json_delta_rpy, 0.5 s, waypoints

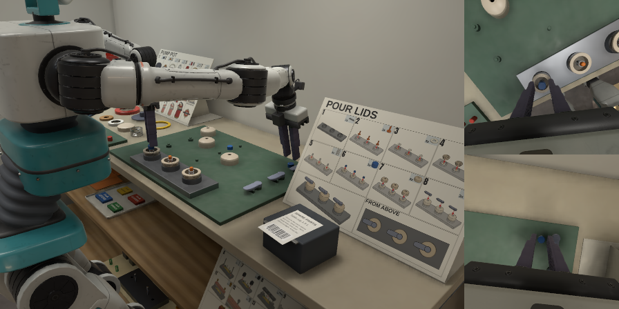R 671 -198 57, 25 0 -97, -1 -100 -1, 26. L 366 121 89, 1 -1 -100, -35 -94 0, 34. Base. Camera -210 -927 528, 61 70 -39, 75 -66 -1

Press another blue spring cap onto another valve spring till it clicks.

{"right": {"position": {"x": 0.3, "y": 0.2, "z": -0.5}}, "left": {"position": {"x": 191.3, "y": -57.5, "z": -20.8}, "rotation": {"roll": -3.3, "pitch": -9.6, "yaw": 0.3}}, "base": {"forward": 0.1, "left": 0.0, "turn_left": 0.0}}
